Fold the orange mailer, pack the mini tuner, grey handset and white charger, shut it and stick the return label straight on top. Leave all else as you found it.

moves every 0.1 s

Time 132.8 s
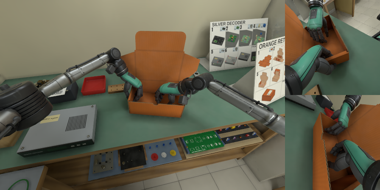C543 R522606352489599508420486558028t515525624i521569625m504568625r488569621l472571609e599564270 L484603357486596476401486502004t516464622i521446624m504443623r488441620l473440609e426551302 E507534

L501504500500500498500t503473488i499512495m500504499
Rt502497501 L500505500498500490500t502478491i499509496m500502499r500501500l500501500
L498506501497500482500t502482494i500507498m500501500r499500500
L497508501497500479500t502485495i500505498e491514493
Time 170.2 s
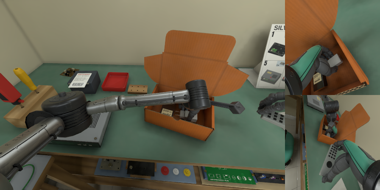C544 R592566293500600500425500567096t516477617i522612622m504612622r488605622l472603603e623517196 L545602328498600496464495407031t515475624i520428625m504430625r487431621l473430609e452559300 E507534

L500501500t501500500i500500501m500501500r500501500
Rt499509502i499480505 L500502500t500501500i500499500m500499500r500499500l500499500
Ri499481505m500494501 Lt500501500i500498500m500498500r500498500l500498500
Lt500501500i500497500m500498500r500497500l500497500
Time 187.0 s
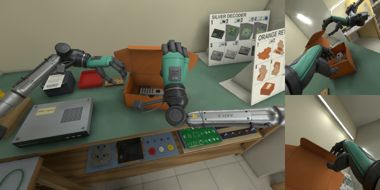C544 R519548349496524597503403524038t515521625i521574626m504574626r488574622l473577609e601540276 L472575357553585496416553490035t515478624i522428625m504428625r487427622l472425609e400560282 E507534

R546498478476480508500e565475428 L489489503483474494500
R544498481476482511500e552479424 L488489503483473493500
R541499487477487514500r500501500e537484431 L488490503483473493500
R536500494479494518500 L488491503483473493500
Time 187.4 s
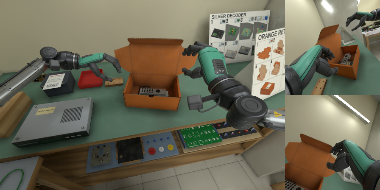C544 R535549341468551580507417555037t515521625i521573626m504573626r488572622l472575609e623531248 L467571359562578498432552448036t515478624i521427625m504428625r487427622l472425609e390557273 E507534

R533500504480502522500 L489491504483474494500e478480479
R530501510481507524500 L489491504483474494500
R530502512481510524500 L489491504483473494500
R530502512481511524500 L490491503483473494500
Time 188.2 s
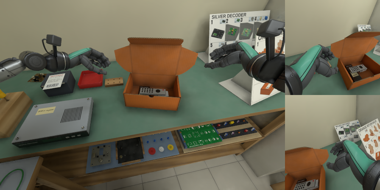C544 R559551348444559558559478578037t515521625i521573626m504573626r488573622l472575609e626528236 L459563361571569514498522402036t515478624i521427625m504428625r487427622l472425609e378540260 E507534

R518501528487500518500 L490489507484474493500
R509499540492493513500e492491526 L494488514487478492500
R500498549498488509500e488489535 L499486525492486490500
R495497551502486506500 L505486535496494489500
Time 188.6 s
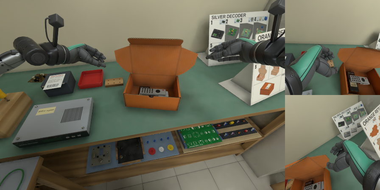C544 R563551363429553546555501583037t515521625i521573626m504573626r488573622l472575609e624526245 L456558368574564523528503404036t515478624i521427625m504428625r487427622l472425609e379541264 E507534

R496498535503490503500 L509484546500500487500
R499497515 L512482551503502486500
L509487535503502490500
hold
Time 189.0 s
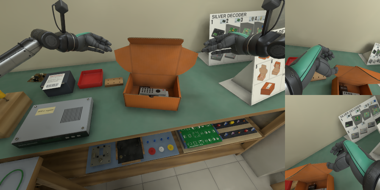C544 R561550371424550541547500588037t515521625i521573626m504573626r488573622l472575609e621524251 L460552384583551523527499404036t515478624i521427625m504428625r487427622l472425609e389547276 E507534

hold
R499500499500500500500 L499500499
hold
hold
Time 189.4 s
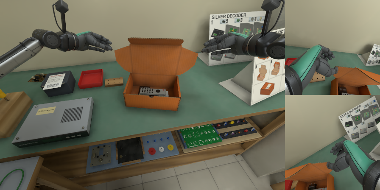C544 R561550371424550541548500588037t515521625i521573626m504573626r488573622l472575609e621524252 L461551385584550523527500404036t515478624i521427625m504428625r487427622l472425609e389547277 E507534

hold
R495502495t500503500i500496500m500496500r500497500l500497500 L504502494t500498500i500503500m500503500r500503500l500503500
R490505492t500506500i500494500m500494500r500495500l500494500 L508504490t500496500i500505500m500505500r500505500l500505500
R486508497i500494500m500494500r500495500 L513508493i500505500m500505500r500505500l500505500
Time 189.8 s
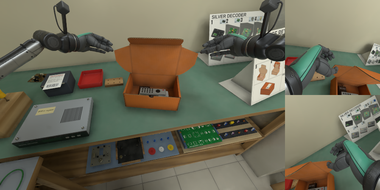C544 R560551370424550541548500588031t515523625i521569626m504570626r488571622l472572609e621525251 L462552383584550523527500404032t515477624i521430625m504430625r487429622l472428609e388547276 E507534

R484510504t500505500i500494500m500494500r500495500l500495500 L517509500t500496500i500505500m500505500r500505500l500505500
R482511509t500505500i500494500m500494500r500495500l500495500 L519511505t500497500i500505500m500505500r500505500l500505500e508504509
R484511510t500505500i500494500m500494500r500495500l500495500 L518511506t500497500i500505500m500505500r500505500l500505500
R490506506t500505500i500493500m500494500r500495500l500495500 L511506503t500497500i500505500m500505500r500505500l500505500
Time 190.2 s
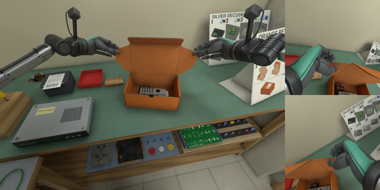C544 R554555372424550541547500588019t515529625i521563626m504563626r488565622l472566609e618526256 L468556384584550523527500404023t515473624i521435625m504436625r487435622l472433609e391548279 E507534

R496502501t499505500i500493500m500494500r500495500l500495500 L504502500t500496500i500505500m500505500r500505500l500505500
R500499499t499505500i500493500m500494500r500495500l500495500 L500499499i500505500m500505500r500506500l500505500
Rt500505500i500493500m500494500r500495500l500495500 Lt500496500i500506500m500505500r500506500l500505500
Rt500506499m500494499r500495500l500495500 Lt499496500i500506500m500505500r500506500l500505500
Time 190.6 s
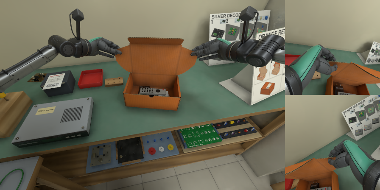C544 R552556373424550541548500588005t515535625i521554626m504555626r488559622l472559609e618527257 L470557385584550523527500404011t516469624i521442626m504443625r487442622l472440609e392549279 E507534

Ri499496498m500499499r500499500l500493500 Lt499496500i500506500m500505500r500506500l500505500
Rt501512496i499494497m500498498r500498499l500492500 Lt500498500i500505500m500505500r501501500l500505500
Rt502519493i499492496m500496497r500497499 Lt500494498i500503498m500501499r501503499l500506500
Rt502520492i499491496m500495497 Lt501486495i500506496m500501498r501504498
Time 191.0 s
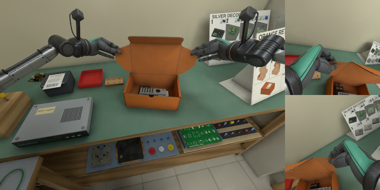C544 R552556373424550541547500588000t515537624i521551625m504554625r487558622l472551609e618527257 L470557385584550523527500404003t515466624i520449626m504448626r487445622l472447609e392549279 E507534

R500500499500502500500i499490496m500494497r500496499l500498500 L500500499500498500500t502481493i500508495m500503497
R497502494499510500500 L501500494500490501500t502483494
R495502488499519500500 L502500488500480501500m500504498
R492502484499525500500r501496499 L503500482500474500500l500501500
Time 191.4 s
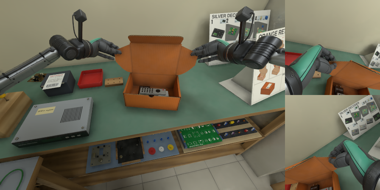C544 R551556371430550550558500581000t515539624i520551625m503553625r487557622l472549609e618529256 L471557383579551533538500408000t516463623i521450624m504447624r487445622l472449609e391550278 E507534

R489502483500527500500 L506500480500473499500m501505498r501505498
R483502481500526500500 L511500479500474499500
R477502480500523501500 L516499477500477499500
R471502482500518501500 L522499476500481499500i499508497m500505498
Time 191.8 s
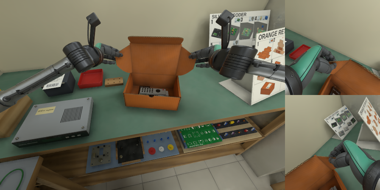C544 R547556364451550572583500556000t515539624i520551625m503553625r488555622l472549609e615533262 L473557375563550559568501427000t516462623i521450624m505448624r488447622l472450609e395555279 E507534

R469503485499514500500 L526500478500486499500e526511518
R471506485499511499500t501517494i500488495m501496499 L524503478499489500500i498511496r500501500
R475511482498508499500e480510520 L519508478498492501500
R482517479497504499500t499518493i500488495m500499500r500499500e488517510 L511514476497495502500t500485494i499510496m500501499
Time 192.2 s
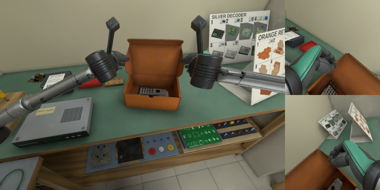C544 R538557358465550579591500541000t517538624i521552626m504550624r488553621l472549609e606535272 L481558367552550569580500440000t517463624i520448625m504450624r488449621l472450609e403560285 E507534

R489521477496501499500e496516502 L505519475497499502500
R493526478495498498500 L502524476496503502500
R494530481495495498500m500498499 L501528479495506503500
R495532484495490498500 L501531483495510503500
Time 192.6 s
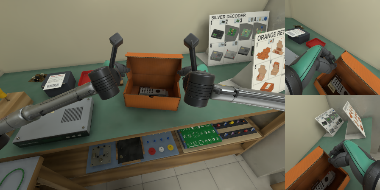C544 R536564350467553578592500540000t517537625i523553626m504550624r488552621l472549609e607540271 L481565359550553568580500441000t517463624i522446626m504449623r488449621l472450609e401562282 E507534

R496532488495486498500 L501531487496513503500t499484494i498513495m500501500r500501500
R496524493496488498500 L502523492497511502500
L503512497
R495505501498497500500
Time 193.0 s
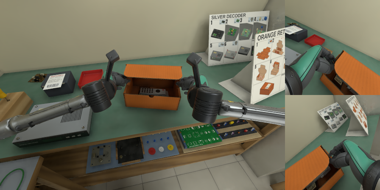C544 R535573345459557571586499551001t517536625i523555626m504549623r488552621l472549609e611543266 L481574354556557560573501432002t515464624i520445626m504449624r488450621l472450609e395562277 E507534

hold
hold
Rt498519492r500499500 Lt501483494m500501500r500501500
R496502502t499509497i498493498
Rt501500500i500501500m500501500r500501500
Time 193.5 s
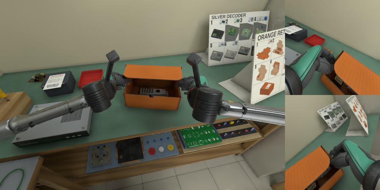C544 R535573345458557571586500551001t516535625i522555627m504549623r488551621l472549609e611543266 L481574354556557560573501431002t515464624i520445626m504449624r488451621l472450609e395562277 E507534

R496501501t500499500r500502500l500501500
Rt500499500i501502500m500503501r500503500l500502500
Rt499499499i500502499m500503500r500503500l500503500
Rt499498500i500503500m500504500r500504500l500504500
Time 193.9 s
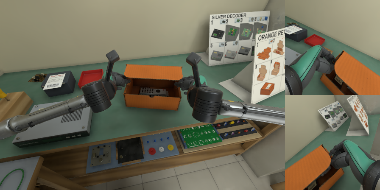C544 R535573345458558570586500552007t517533625i523557626m504552623r488554621l473551609e611542266 L481574354556557560573501431002t515464624i520445626m504449624r488451621l472450609e395562276 E507534

Rt498493499i500511499m500511501r500509500l500512500 Li500515494m500499501r500501500
R500500500499499499500t498488499i499517499m500514501r500515501l499519500
R502495491495497497500t499485499i499521497m500517501r500518501l500520500e504490497 Lt500484494m500503498
R506490481490494494500t499484500i497522497m500518501r500519500l500519500 Le499496502
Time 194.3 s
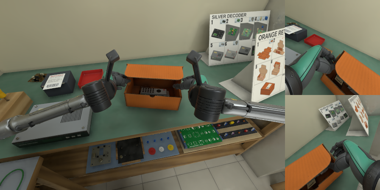C544 R535572342458562566584500554038t515520624i522577624m504569625r488572622l472572609e611541265 L481574354556557560573501431002t516464624i522445626m504450624r488452621l472450609e395562276 E507534

R519485477486491491500t500486500i499513500m500517501r500513500l500517500
R530482481484488488500t500492500i499505501m500513500r499510500l500512500
R532477489483485486500i500499502
R523472496484482485500i500498501
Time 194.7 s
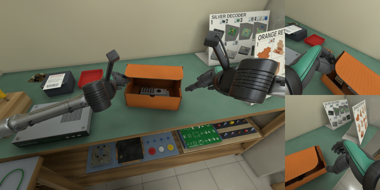C544 R545565335461581543573499568061t515509624i521586625m504584625r487584622l472587609e619533255 L481574354556557560573501431002t516464624i522445626m504450624r488452621l472450609e395561277 E507534

R509465503485480484500r500501500
R496463507486479483500e490475515
R484464511486478483500
R475469512486478484500
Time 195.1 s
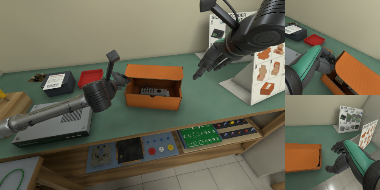C544 R544552337473595516550500587061t515509624i521585625m504585625r487585622l472587609e616523259 L481574354556557560573501431002t516464624i522445626m504450624r488452621l472450609e395561277 E507534

R463476514486477485500
R453482516487477487500
R445491518490479488500e449482542 Lt499483494i498516493m500501500r500501500
R441498518493482489500e445483537
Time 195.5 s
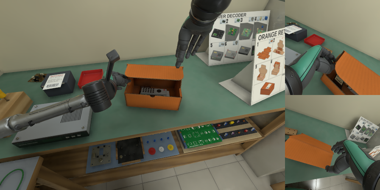C544 R525546343490599493522509597061t515509624i521585625m504585625r487585622l472587609e599515276 L481574354556557560573501431002t516465624i521446626m504450624r488452621l472450609e395561277 E507534

R440506517496486491500
R444510515498489493500
R464509509 Li500517493r500501500
R486505504501498499500
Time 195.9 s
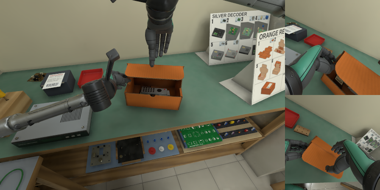C544 R507548347499599489510511599061t515509624i521585625m504585625r487585622l472587609e579512286 L481574353556557560573500431002t518465624i525446626m504451624r488453621l472450609e395561276 E507534

R500501501 Li498515494m501501499
Li493514493
hold
R500502499500501500500 Lt501492498i499508497
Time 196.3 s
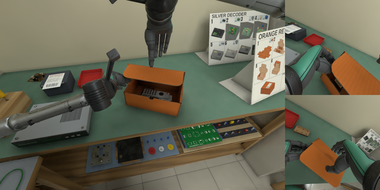C544 R506548347499599490510510599061t515509624i521585625m504585625r487585622l472587609e579512286 L481574353557557559572500431000t515464624i519448625m505451623r488454621l472450609e395561277 E507534

R501506497500504500500 L499500500t502501500i506501500
R502509495500507500500 Lt502502500i506499500m500499500r500499500l500499500
R503510495500508500500 Lt500502500i503498500m499498500r500498500l500498500
R503510495500508500500 Lt499502500i502497500m499497501r500497500l500497500
